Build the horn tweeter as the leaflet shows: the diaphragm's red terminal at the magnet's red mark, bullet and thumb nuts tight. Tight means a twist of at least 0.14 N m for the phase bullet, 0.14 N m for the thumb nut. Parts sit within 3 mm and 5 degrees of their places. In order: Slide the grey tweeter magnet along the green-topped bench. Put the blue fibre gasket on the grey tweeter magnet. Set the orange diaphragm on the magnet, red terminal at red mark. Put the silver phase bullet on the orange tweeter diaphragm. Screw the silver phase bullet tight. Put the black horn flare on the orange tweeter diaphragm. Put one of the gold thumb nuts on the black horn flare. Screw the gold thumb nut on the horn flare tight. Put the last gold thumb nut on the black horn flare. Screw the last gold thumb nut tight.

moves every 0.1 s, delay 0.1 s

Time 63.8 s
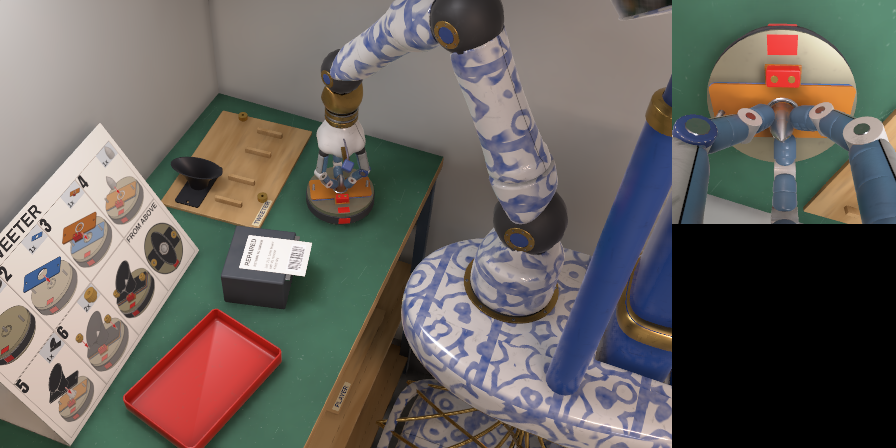C548 R503767520500600500425500567015t500483646i512507645m487508645e543650475

R501501501499562499500
R501501501500562499500
R502501501500561499500
R501501500500561499500
R501501500500562499500
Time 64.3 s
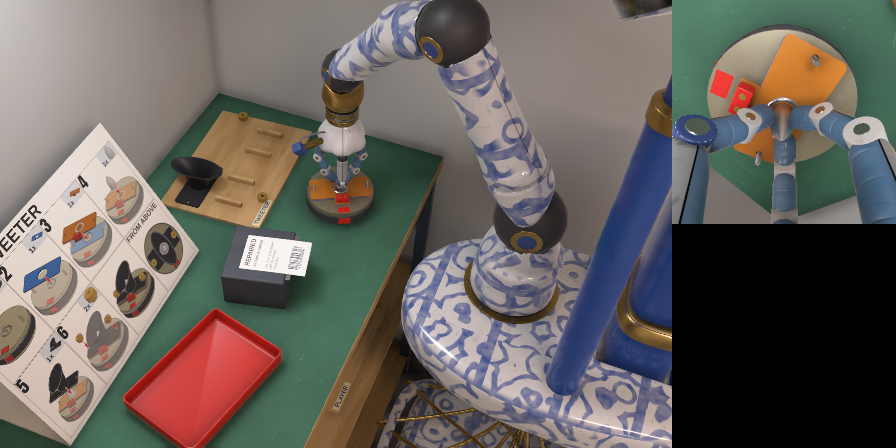C548 R503767521500600500528500596015t500483646i512507645m487508645e537651470

R502501500500562499500
R501502499500561499500
R501502499500561499500e484507486
R501502499500562499500t500517491m517486488
R501502499500562499500
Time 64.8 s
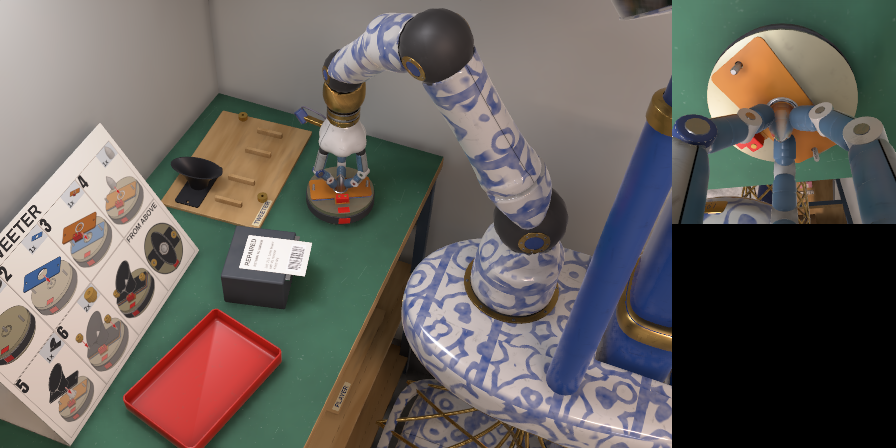C548 R503767520500600500599500517015t500483646i512507645m487508645e531654463

R501502499499561499500
R500502499499557499500t500513494i487492492m513490492
R500501499500537499500t500505498i495497498m505497498
R500501499500510499500t500499500i501500500m500501500
R500501500500478500500t500499500i501500500m499500500
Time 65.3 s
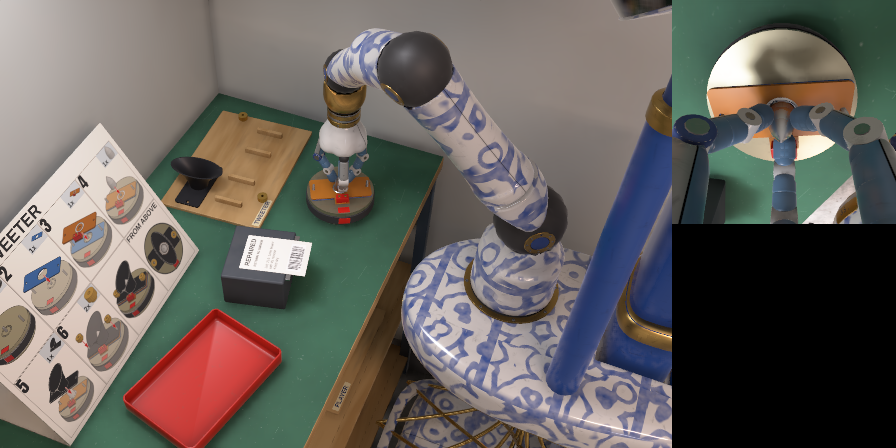C548 R504767520500600500589500454017t500482646i513507646m486508646e525657458

R500501501500453501500t500498500i501501500m498501500
R500500501500441501500i501500500
R500499501500439501500
R499499500500439501500
R500499500500440501500
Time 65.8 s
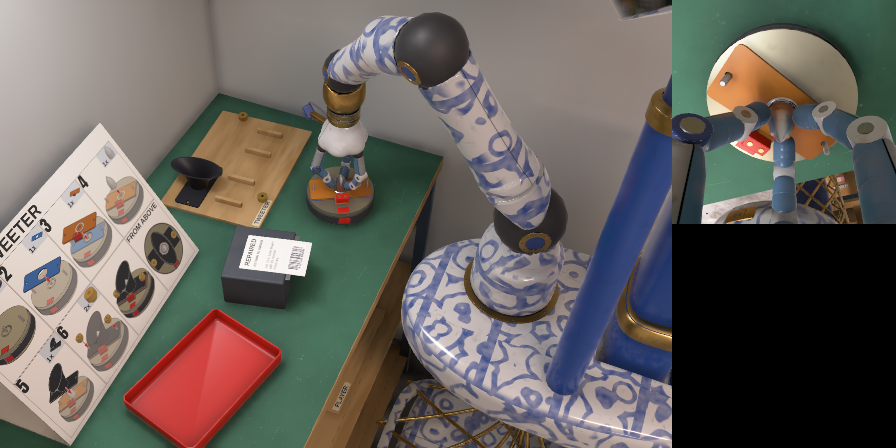C548 R504767520500600500588500548021t500480647i514508646m485509646e533653465

R499500501500440501500
R499500500500440501500i500500499
R499499500500440501500
R500499500500440501500t500501500
R500500500500440501500
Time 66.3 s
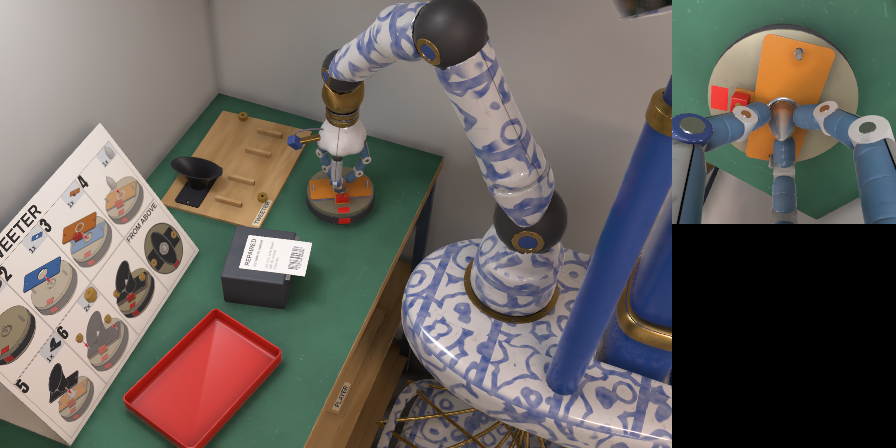C548 R503767521500600500497500600021t500480646i515509645m485509646e539651471

R499500500500440501500
R499499500500440501500
R500499499500440501500
R500500499500440501500
R500500499500440500500
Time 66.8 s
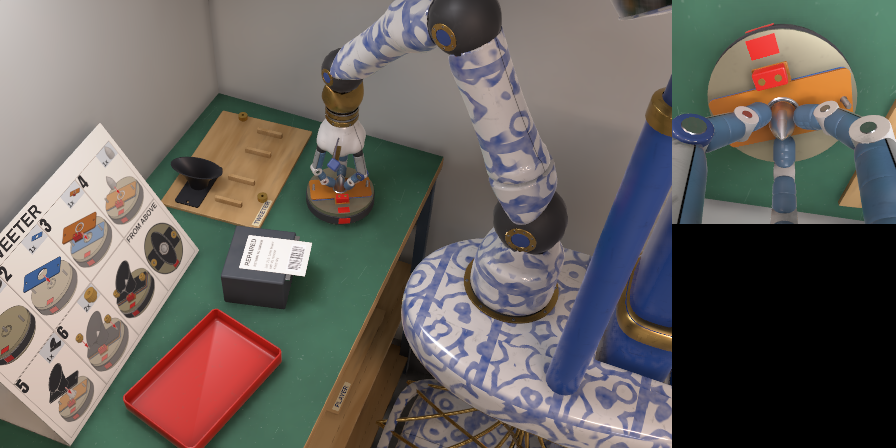C548 R503767520500600500410500543021t500481647i515509645m485509646e543650476

R500500499500440500500
R500500500500444501500t500503500i500500501m501499500
R500502500500464501500t500505500i498499501m503498500
R500504500t500503500m503498501
R500504499t500499500i501500501m501499501
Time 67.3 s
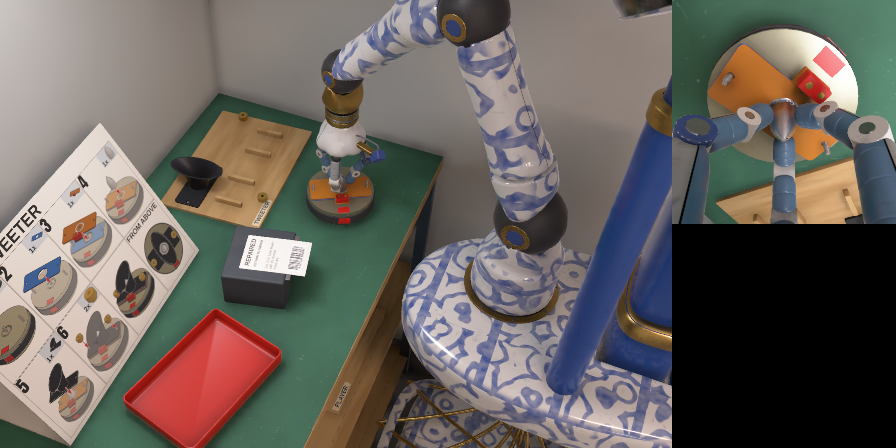C548 R503768520500600500405500469018t500482647i515509647m485508647e546649479

Rt500507497i493496496m507496496
Rt500514493i485491491m515491490
Rt500519491i479488487m521488486
R500500500500504500500t500518491i481489488
R500500500500524500500m520489487
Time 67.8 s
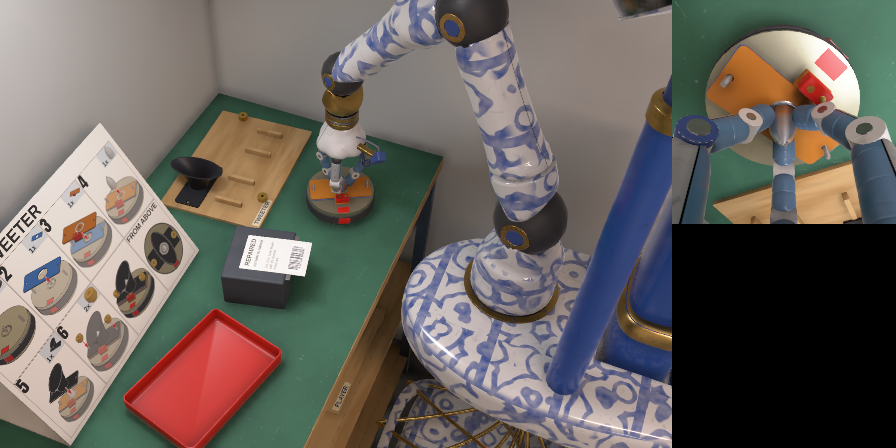C548 R503769520500600500403500475016t500484646i513508646m486508646e546650479

R499500500500546499500e491501491
R499500501500558499500
R499500501500561499500
R500500501500561500500
R500500501500560500500
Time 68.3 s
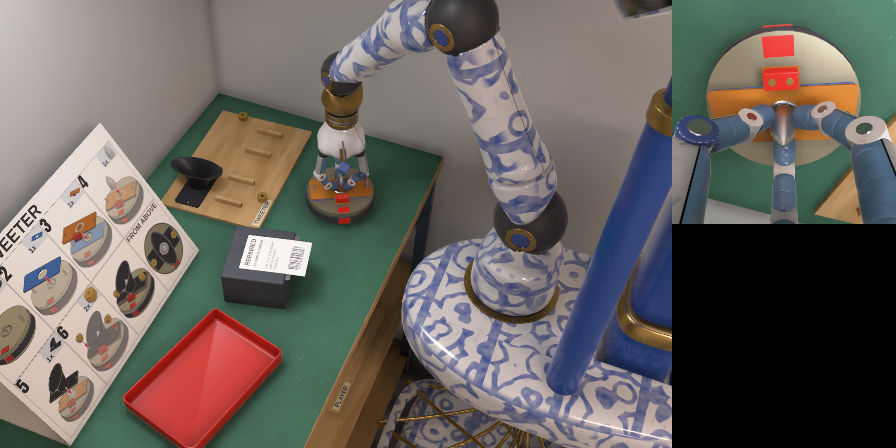C548 R503769520500600500423500563016t500484646i513508646m487508646e541650475

R500500501500560500500
R500500501500560499500
R500500501500560499500
R500500501500561499500
R501500501500561499500e487505487
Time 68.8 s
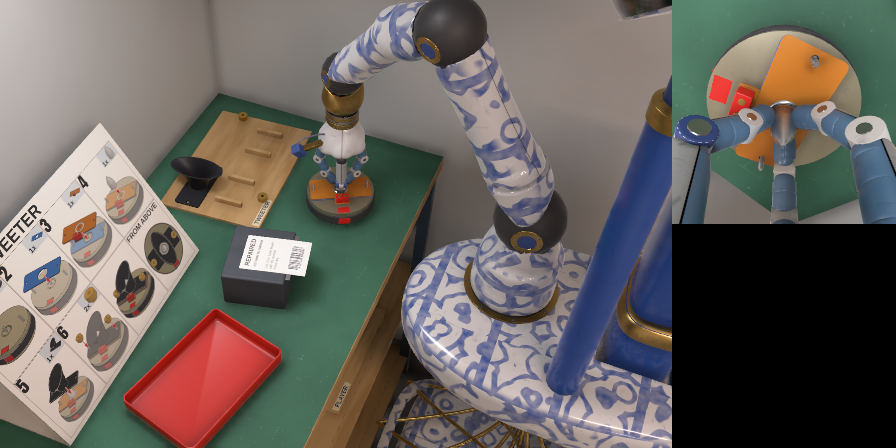C548 R503769520500600500532500595016t500484646i514507646m487508646e537652470

R501501501500560499500
R501501500500560499500
R501501500500559499500i480492488m518486487
R501501500500555499500
R501501500500551499500
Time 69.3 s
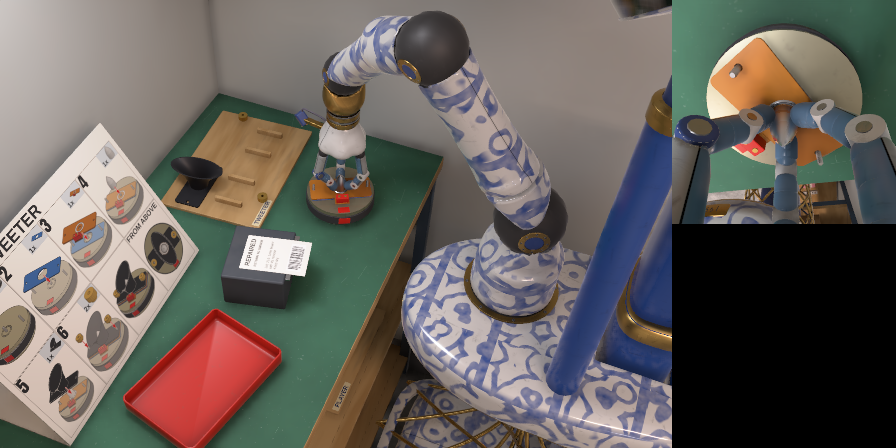C548 R503769520500600500596500529015t500484646i515506645m488509645e530654464

R501501500500546499500i478494488
R501501500500542499500m515484488
R501501500500537499500i477496488m514482488e487509489
R501501500499532499500i476498488m513481488
R501500500499520499500i476500489m512479488
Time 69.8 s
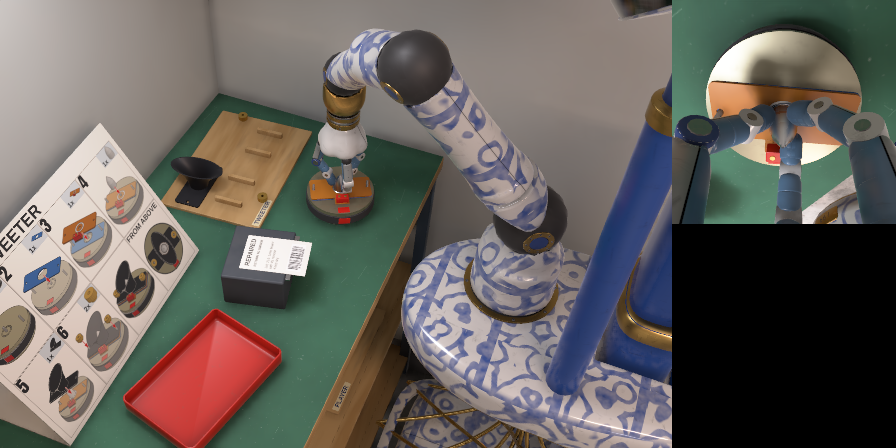C548 R503769520500600500591500458015t500484646i515502645m491513645e524658458

Ri476502489m511476487
hold
Ri477504489m510474487
Rt500512494i483500492m510481490
R501500499500500500500t500504498i494500498m504494498
Rt500499500i501500500m500501500
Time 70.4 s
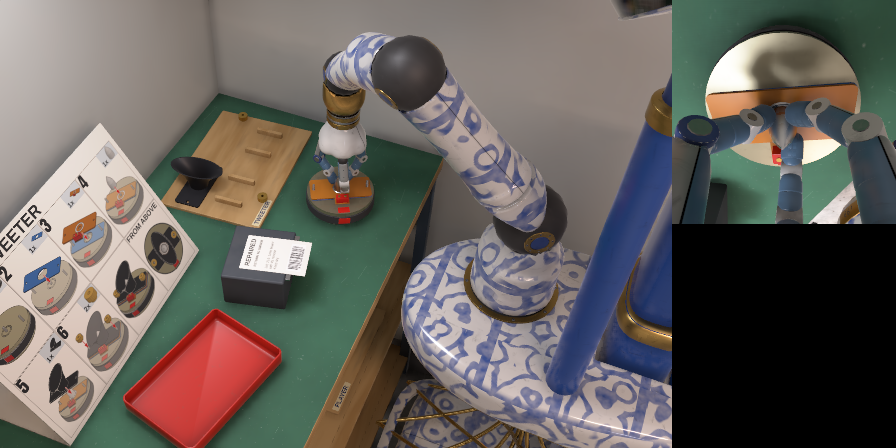C548 R503769520500600500588500453015t500484646i514502645m491513645e524659458

Rt500499500i501501500m499501500
R500501499t500499500i501502500m498501500
Rt500498500i501502500m497500500
Rt500497500i502503500m497501500
hold
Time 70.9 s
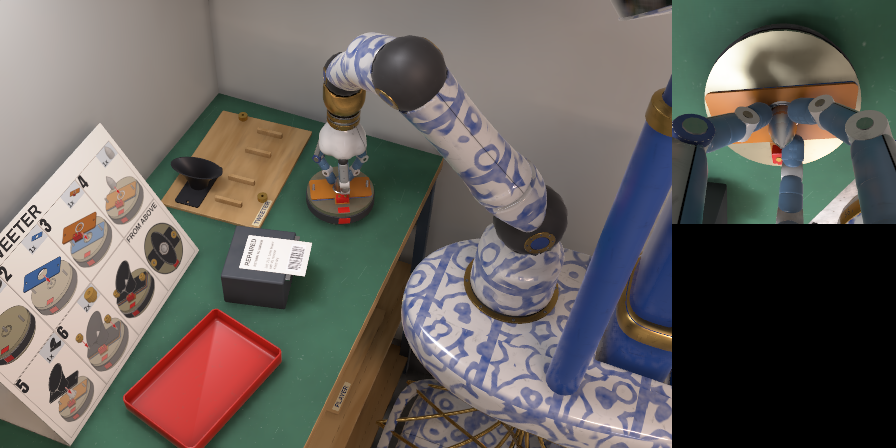C548 R503769520500600500588500453022t500480647i518503645m489515645e524659458

Rm498501500
hold
R500500500500499500500t500499500i502502500m495502501
R500498500500492500500t500498500i502504501m492500502
R500497500500485500500i502505501m490501502
R500497500500482500500i501505501m490500502
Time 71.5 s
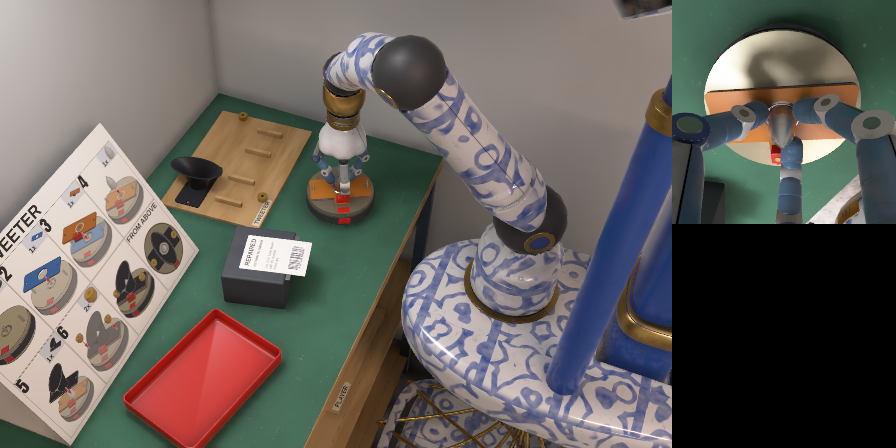C548 R503768520500600500591500459027t500477647i520507645m485514645e525658458

R500497500500482500500t500499500i501504501m490499502
R500498500500488500500m491498502
hold
hold
hold
